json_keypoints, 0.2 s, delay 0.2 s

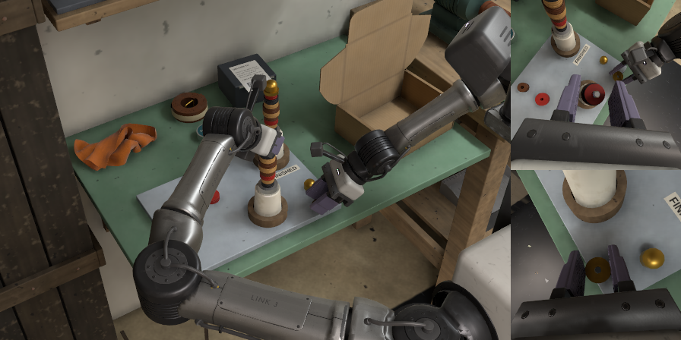R 550 40 846, 27 65 -71, 92 -38 0, 33. L 599 138 1031, 30 -64 -70, -91 -42 0, 39. Base. Camera -318 708 1989, 62 -37 -69, -52 -85 -1
{"right": {"points": [517.6, -38.5, 931.4, 525.3, 49.7, 846.2, 574.0, 29.6, 846.1]}, "left": {"points": [563.4, 215.6, 1115.6, 572.4, 125.8, 1031.1, 626.3, 151.0, 1031.1]}, "base": [0.0, 0.0, 0.000]}

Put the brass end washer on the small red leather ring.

{"right": {"points": [520.6, -26.0, 1004.8, 544.7, 55.7, 919.6, 563.0, 47.8, 919.6]}, "left": {"points": [561.7, 279.5, 1097.3, 570.6, 189.7, 1012.7, 624.5, 214.8, 1012.7]}, "base": [0.0, -0.1, 0.000]}
